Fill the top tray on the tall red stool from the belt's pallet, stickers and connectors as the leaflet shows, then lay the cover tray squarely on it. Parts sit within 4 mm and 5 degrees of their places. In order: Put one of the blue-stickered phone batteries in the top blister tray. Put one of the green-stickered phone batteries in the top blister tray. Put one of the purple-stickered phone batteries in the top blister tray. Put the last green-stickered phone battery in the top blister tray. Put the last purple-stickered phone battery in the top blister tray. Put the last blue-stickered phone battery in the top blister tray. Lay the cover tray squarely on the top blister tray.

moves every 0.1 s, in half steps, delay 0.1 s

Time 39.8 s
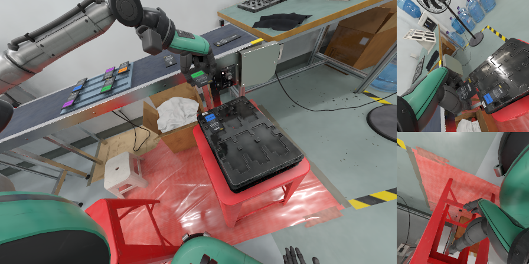C551 R547662230505490599489599511096t515488623i521606624m504606625r487607622l472604602e537574131 L490555336494599515405499469026t515481624i515425625m506455562r489457556l478458551e393512286 E528526

L566616500
L556610499
L544600501
L528586502
L512572503
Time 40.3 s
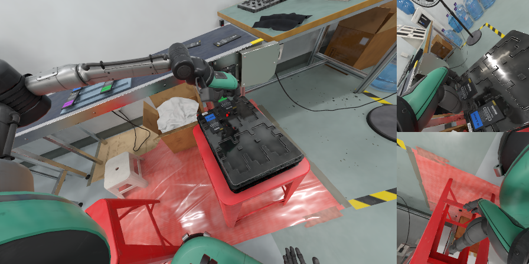C551 R547662230505490599489599511096t515488623i521606624m504606625r487607622l472604602e537574131 L505581335495599515405500468026t515481624i515425625m506455562r489457556l478458551e405515295 E528526

L502554502
L500534502e508516506
L500518502
L498510502
L498504504
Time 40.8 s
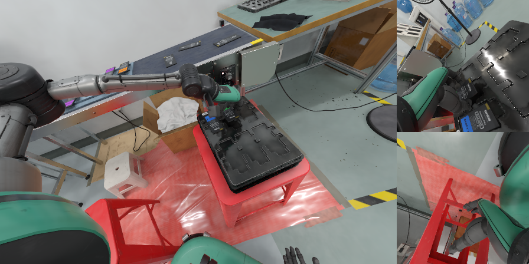C551 R548662230505490599489599511096t515488623i521606624m504606625r487607622l472604602e537574131 L506591335495599515405500467026t515481624i515425625m506455562r489457556l478458551e409518298 E528526

hold
hold
hold
hold
L500508504
L498516506502502500500
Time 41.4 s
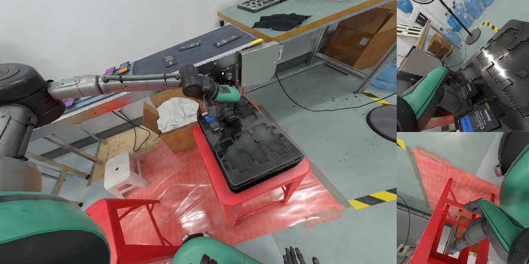C551 R547662230505490599489599511096t515488623i521606624m504606625r487607622l472604602e537574131 L506591336495599515405500467026t515481624i515425625m506455562r489457556l478458551e409518298 E528526

L498522504
L500522502
L500518502502500500500
L498514502
L498510502
